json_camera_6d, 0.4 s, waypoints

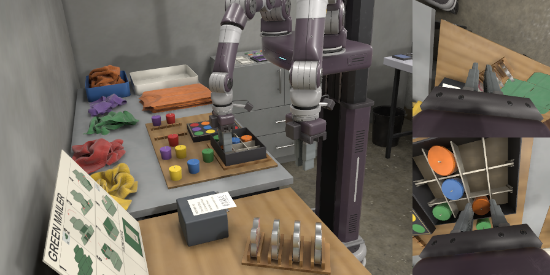R 66 28 1357, 9 91 40, 26 37 -89, 39. L 246 63 989, 9 91 40, 45 32 -84, 16. Base. Camera 634, -8 -91 -40
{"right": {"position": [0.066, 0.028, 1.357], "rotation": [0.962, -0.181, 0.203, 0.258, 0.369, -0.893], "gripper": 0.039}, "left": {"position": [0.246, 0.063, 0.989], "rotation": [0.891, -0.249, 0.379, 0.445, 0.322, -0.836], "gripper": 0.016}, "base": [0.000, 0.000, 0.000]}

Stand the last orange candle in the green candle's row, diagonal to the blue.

{"right": {"position": [0.066, 0.027, 1.357], "rotation": [0.963, -0.182, 0.199, 0.255, 0.375, -0.891], "gripper": 0.054}, "left": {"position": [0.246, 0.063, 0.989], "rotation": [0.891, -0.249, 0.379, 0.445, 0.322, -0.836], "gripper": 0.016}, "base": [0.000, 0.000, 0.000]}
